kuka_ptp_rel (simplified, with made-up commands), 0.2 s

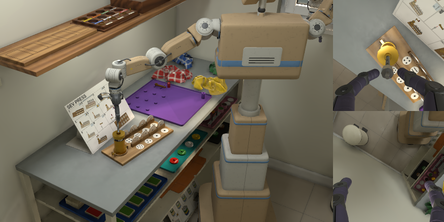R joints -31 144 19 110 -51 33 56, 360 -389 417, 0 0 -100, 0 100 0, 126, tips 0 -74 146, 0 74 147. L joints -39 53 134 29 51 -92 28, -248 722 239, 0 0 -100, 97 24 0, 31, tips 0 24 146, 0 -24 146. Torso joints 754. Base. Camera -1859 436 1285, 85 2 -53, 2 -100 0

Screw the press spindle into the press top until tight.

R: PTP_REL {A1 0.08, A2 0.02, A3 0.00, A4 -0.02, A5 -0.04, A6 0.09, A7 -0.03}
L: PTP_REL {A1 -0.05, A2 0.06, A3 -0.07, A4 0.12, A5 0.79, A6 -0.12, A7 24.30}
